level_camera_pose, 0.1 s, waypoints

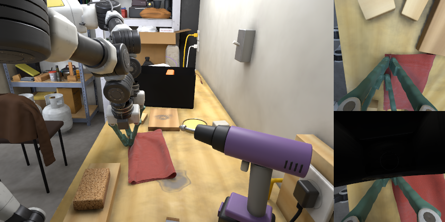R -131 403 655, 0 93 36, 100 -3 8, 0. L -126 399 713, 0 100 -7, 100 0 5, 1. Camera 1309, 1 39 92, 100 -2 0
R467601414500593536600497508000 L468600428500600493600500505001

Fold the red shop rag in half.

R467601414499593536600498508000 L468600428500600493600500504000
